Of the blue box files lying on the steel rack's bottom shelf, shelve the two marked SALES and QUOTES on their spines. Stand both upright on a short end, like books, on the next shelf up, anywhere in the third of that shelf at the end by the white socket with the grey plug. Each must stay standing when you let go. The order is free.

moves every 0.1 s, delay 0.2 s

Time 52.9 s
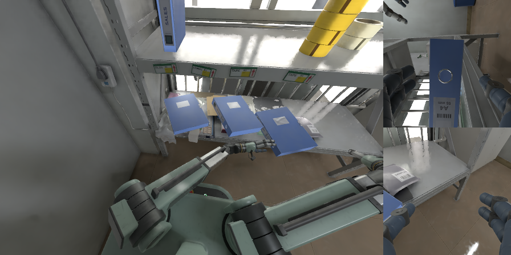C552 R690630311569555548565482427096t500443646i512556647m488555647e625600275 L618677352600495501505599510095t500556645i512444647m488445647e540669337

L540496501i500505500m500505500
L537497501t500499500i500505500m500505500
L530498501t500504500i500505500m500505500
L523498501i500505500m500505500
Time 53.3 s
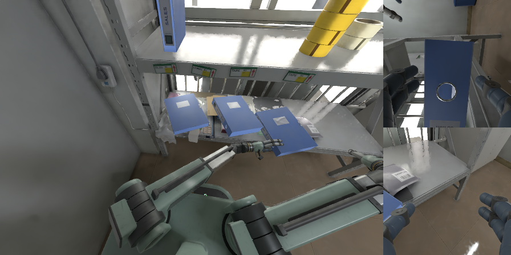C552 R690630311569555548565482427096t500443646i512556647m488555647e625600275 L631676352600496501504600509083t500551645i512450647m488451647e552668338

L513498500i500505500m500505500
Li500505500m500505500
Li500505500m500505500
Li500505500m500505500
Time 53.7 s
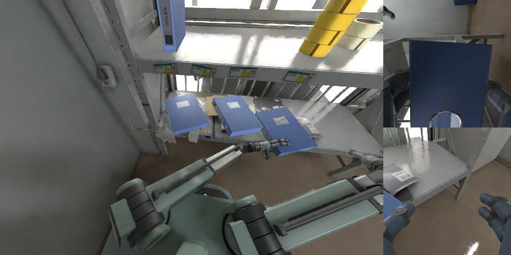C552 R690630311569555548565482427096t500443646i512556647m488555647e625600275 L640676353600496501504600509081t500554645i512455647m488456647e560668339

Li500505500m500505500
Li500505500m500505500
Li500505500m500505500
Li500505500m500505500
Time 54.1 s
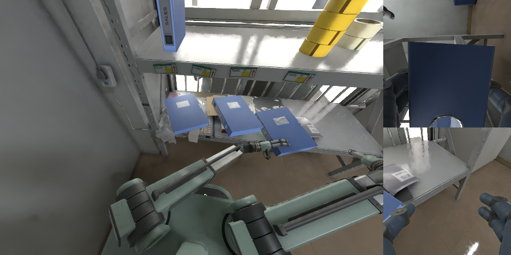C552 R690630311569555548565482427096t500443646i512556647m488555647e625600275 L640676353600496501504600509077t500555645i512461647m488462647e560668338

L499494500i500505500m500501500
L499489500i500505500
L499480500i500505500m500499500
L499473499i500505500
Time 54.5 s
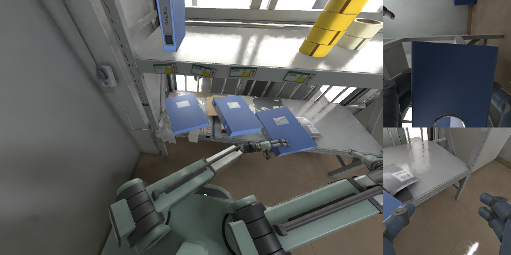C552 R690630311569555548565482427096t500443646i512556647m488555647e625600275 L640676353600496501504600509072t500555645i512466647m488466647e560668338

L499470499i500505500
L500473499i500505500
L500482500i500505500
Li500505500
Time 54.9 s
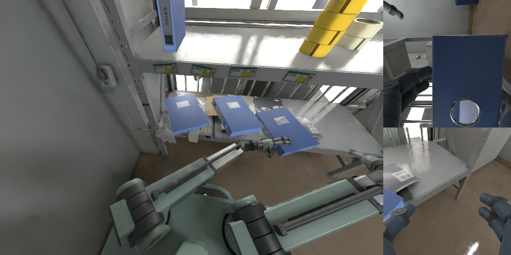C552 R690630311569555548565482427096t500443646i512556647m488555647e625600275 L640668352600496501504600509070t500555645i512472647m488465647e560661338

Li500505500
L499498500i500505500
Li500505500
Li500505500
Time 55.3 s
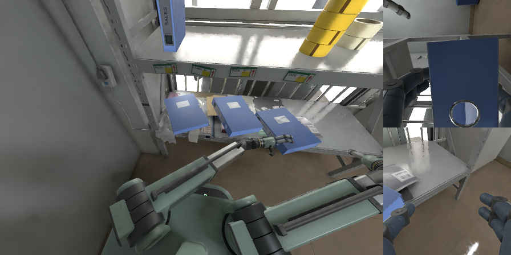C552 R690630311569555548565482427096t500443646i512556647m488555647e625600275 L640664352600496501504600509068t500556645i512477647m488465647e559658338

Li500505500
Lt500496501i500501500m500501500
Lt500480500i500508497m500509498
Lt500467497i500516493m500518496
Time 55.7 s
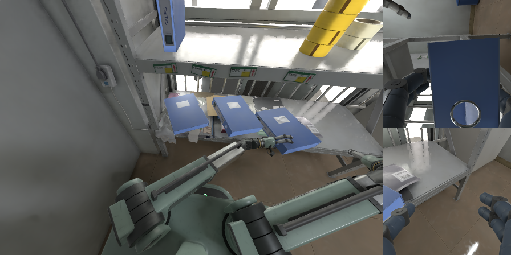C552 R690630311569555548565482427096t500443646i512556647m488555647e625600275 L640663352600496501504600509066t500557645i512482647m488465647e559658338

Lt500460493i500525488m500524493
Lt500466495i500530487m500518495
Lt500466494i500537484m500515496
Lm500514496
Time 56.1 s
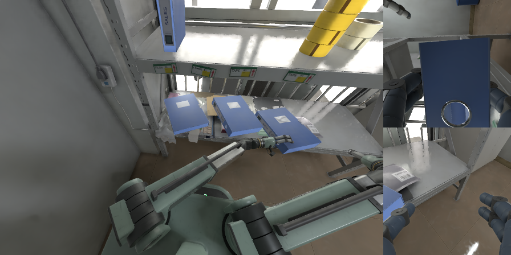C552 R690630311569555548565482427096t500443646i512556647m488555647e625600275 L640664352600496501504600508053t500548645i512477648m488478644e559658338

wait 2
L500494500
L500488500
L500479500
L499472500
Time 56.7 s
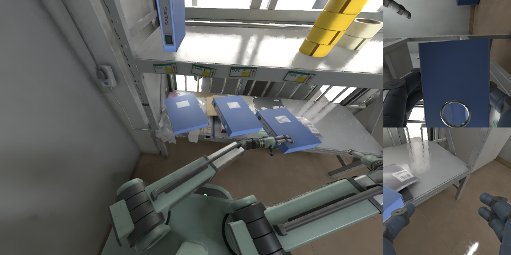C552 R690630311569555548565482427096t500443646i512556647m488555647e625600274 L640663352600496501504600508052t500548645i512477648m488479644e559657338

L499470500
L499472500501500499500
L500481500
hold
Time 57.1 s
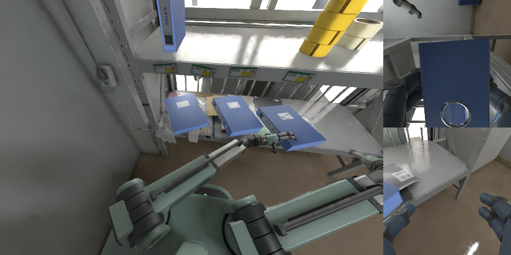C552 R690630311569555548565482427096t500443646i512556647m488555647e625600275 L640654352600496501504600508052t500548645i512477648m488479644e559650337

L500496500502500499500
hold
hold
L495490499498501499500
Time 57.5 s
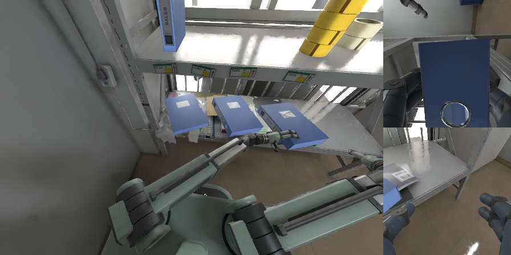C552 R690630311569555548565482427096t500443646i512556647m488555647e625600274 L640651352600496501504600509052t500548645i512477648m488479644e559647337

L490481498494501498500
L482467496490502497500
L477458495487503497500
L472449494484503496500
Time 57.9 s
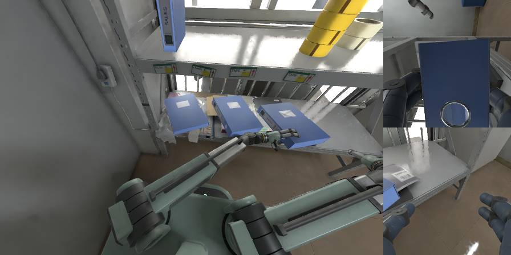C552 R690630311569555548565482427096t500443646i512556647m488555647e625600274 L638647351600495501505600504052t500548645i512477648m488479644e558645337

L470445493482503496500
L468443493481503496500i500537483
L467443493480504496500
L467444494480504495500
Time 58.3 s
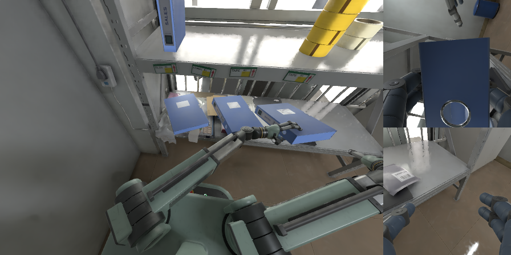C552 R690630311569555548565482427096t500443646i512556647m488555647e625600274 L628630349600491499508598483052t500548645i512477648m488479644e549633335

L466445493480504495500
L466445494480504495500
L465445494479504495500
L465446495479504495500
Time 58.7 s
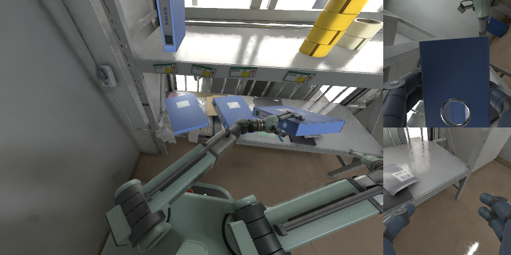C552 R690630311569555548565482427096t500443646i512556647m488555647e625600274 L617611347599486497511590458052t500548645i512477648m488479644e538619333

L465447496479504495500
L465447497479503494500
L465447497479504494500i500537482m500512497
L464448498479504494500
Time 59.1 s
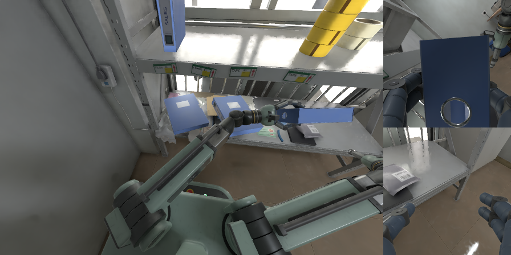C552 R690630311569555548565482427096t500443646i512556647m488555647e625600274 L604592345598481497513575436052t500548645i512477648m488479644e528607330

L464448500479504494500
L464448502479503493500
L464448502479503493500
L463448504479503493500
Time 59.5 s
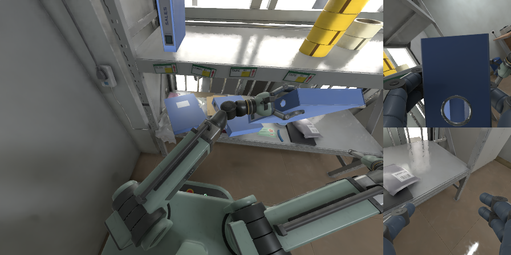C552 R690630311569555548565482427096t500443646i512556647m488555647e625600274 L592574345597474499513555418052t500548645i512477648m488479644e517596328

L463449506479502493500
L463449510479502492500
L463449512479501492500
L463449514479501492500
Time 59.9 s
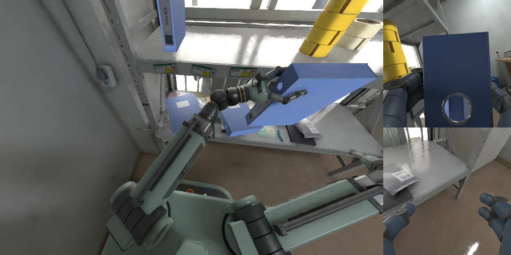C552 R690630311569555548565482427096t500443646i512556647m488555647e625600274 L579555346595468503514531406052t500547645i512477648m488479645e508585326

L463449516479500492500
L463450519480499491500
L463452522481498491500
L463453525481497491500
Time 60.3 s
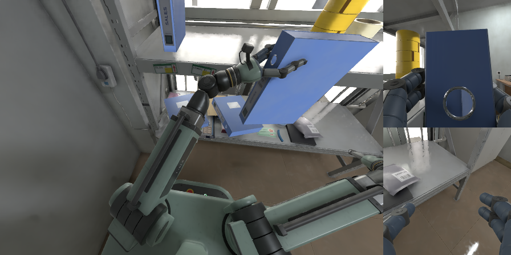C552 R690630311569555548565482427096t500443646i512556647m488555647e625600274 L566538352592462512515505401052t500547645i512478648m488479645e499574326

L463454527482497491500
L463455529483496491500
L464457532484494492500
L466460535485492493500
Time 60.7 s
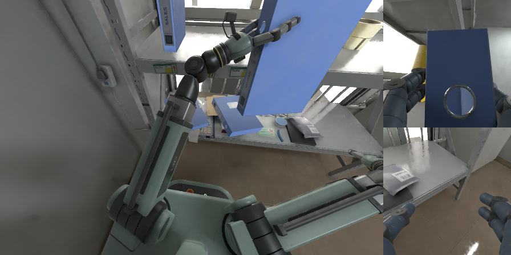C552 R690630311569555548565482427096t500443646i512556647m488555647e625600274 L553521361587457524517481403052t500547645i512478648m488479645e491563328

L467462539485490493500
L471465544486488495500
L475467548486486496500
L481471551488483498500
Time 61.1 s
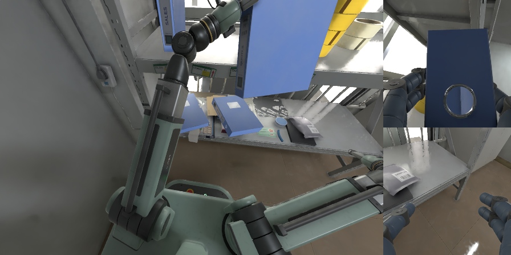C552 R690630311569555548565482427096t500443646i512556647m488555647e625600274 L541508374581457540524462411052t500547645i512478648m488479645e485552331

L486476552490481500500
L492480550493479503500
L497482546496478504500
L501483539498478506500
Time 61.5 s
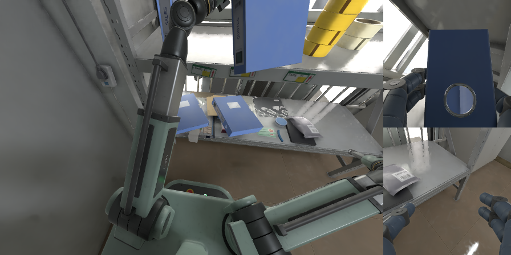C552 R690630311569555548565482427096t500443646i512556647m488555647e625600275 L534498392570464561541450423052t500547645i512478648m488478645e485539337

L503485533501479507500
L505486526503480509500
L506487520504480510500
L506489513505481511500
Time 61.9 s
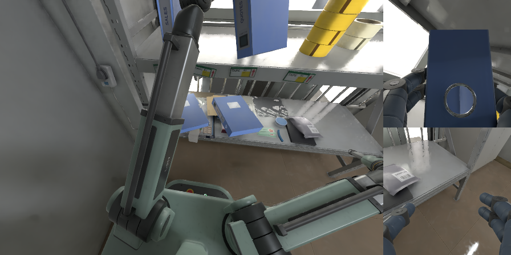C552 R690630311569555548565482427096t500443646i512556647m488555647e625600274 L534493406555470578563454437052t500547645i512478648m488478645e492529342

L505490508506481511500
L504492504506482512500
L503493502506482512500
L502494500505483513500
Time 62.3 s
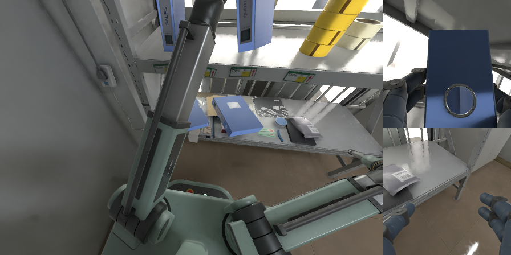C552 R690630311569555548565482427096t500443646i512556647m488555647e625600274 L536489411540471587581467452052t500547645i512478648m488478645e502525343

L501494499505483513500
L500495498505482513500
L499496498504482513500
L499497498503483513500i500537481m500514495
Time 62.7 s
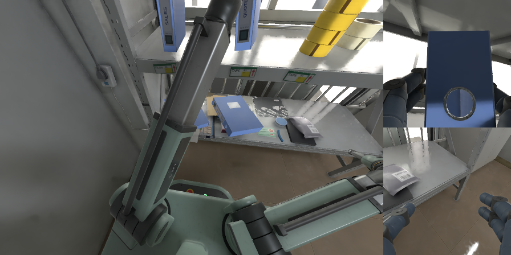C552 R690630311569555548565482427096t500443646i512556647m488555647e625600274 L537488411526471592594484468052t500547645i512478648m488478645e510523341

L499497498503484512500
L500498498502486511500
L500499499501488509500
L500499499500491507500
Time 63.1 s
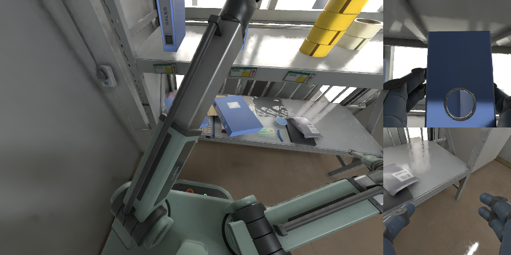C552 R690630311569555548565482427096t500443646i512556647m488555647e625600275 L537487410511469594599500488052t500547645i512478648m488479645e517522339

L500499500500493505500
hold
hold
hold
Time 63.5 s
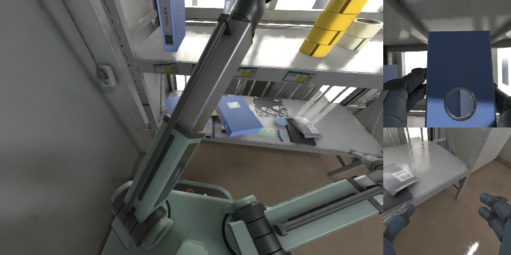C552 R690630311569555548565482427096t500443646i512556647m488555647e625600275 L537487410504469595600508499052t500547645i512478648m488479645e522522338

hold
L499499500499500500500
hold
L499501500502500500500
L499503501504500499500
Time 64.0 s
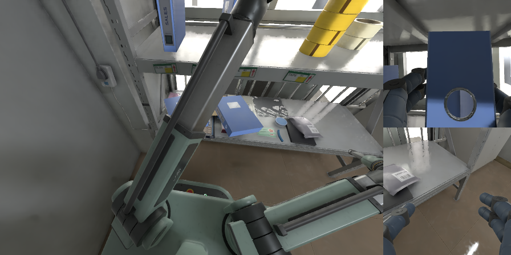C552 R690630311569555548565482427096t500443646i512556647m488555647e625600274 L537487410503470595600509500052t500547645i512478647m488479645e523522338

L499505501506500498500
L499506501507500497500
L499507501508500497500
L499508501508500498500
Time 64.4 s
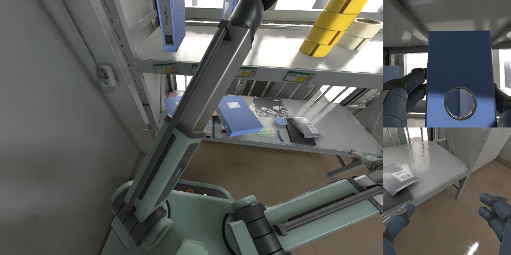C552 R690630311569555548565482427096t500443646i512556647m488555647e625600274 L537488410502465594600507500052t500547645i512478648m488479645e523525339

L499507501
L500506501
L499505500
L499506500
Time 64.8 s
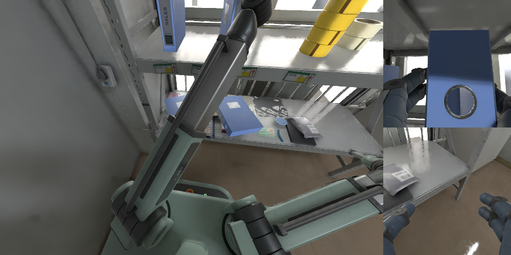C552 R690630311569555548565482427096t500443646i512556647m488555647e625600274 L537490410502458591600505500052t500547645i512478648m488479645e523531340

L499507501
L499507501
L499506501
L499499501
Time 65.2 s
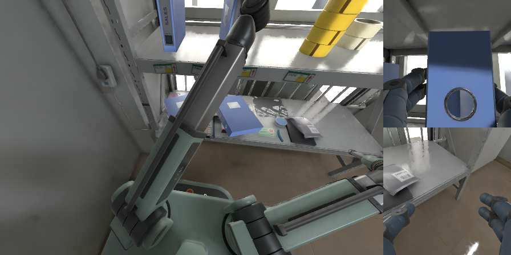C552 R690630311569555548565482427096t500443646i512556647m488555647e625600275 L537493410502457590600505500052t500547645i512478647m488479645e523534340

L500499501
hold
L500499500500500500500
hold
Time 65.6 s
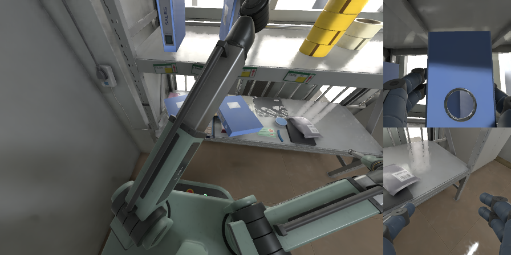C552 R690630311569555548565482427096t500443646i512556647m488555647e625600275 L537493410502457590600505500052t500547645i512478647m488479645e523534340

hold
Lt500470496i500532485m500511497
Lt500488500i500514496m500505499
Lt500501500i500499500m500499500
Lt500503500i500497500m500497500
Lt500504500i500495500m500495500
Lt500513500i500477499m500475501
L499500500t500524499i500462498m500464501
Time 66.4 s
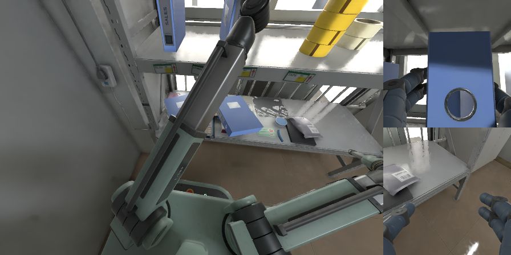C552 R690630311569555548565482427096t500443646i512556647m488555647e625600274 L537493410502457590600505500057t500550645i512476648m488477645e523534340

Lt500521501i500464499m500467501
Lt500510500m500478499
Lt500499500i500491499
Lm500495500
